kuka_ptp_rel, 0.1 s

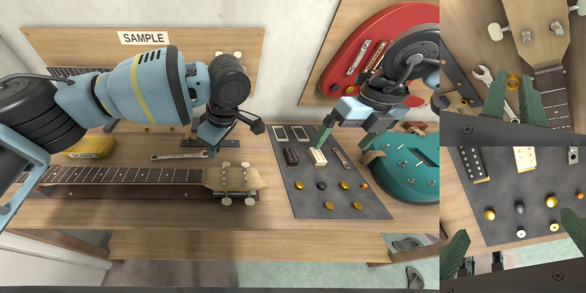R joints 130 58 -89 107 -80 100 50, 480 -309 1016, 0 0 -100, -1 -100 0, 110. L joints 123 11 -87 92 89 -101 139, 492 18 974, 9 14 -99, -86 52 0, 16. Torso joints 394. Base. Camera 199 0 1298, 69 0 -72, 1 -100 0

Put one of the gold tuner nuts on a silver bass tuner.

R: PTP_REL {A1 -0.19, A2 -0.04, A3 -0.10, A4 -0.02, A5 -0.10, A6 -0.14, A7 0.00}
R: GRIP(109.1)
L: PTP_REL {A1 -0.15, A2 -1.36, A3 -0.31, A4 0.19, A5 0.32, A6 0.21, A7 4.42}
L: GRIP(0.0)
SET_torso({t1 1.1})
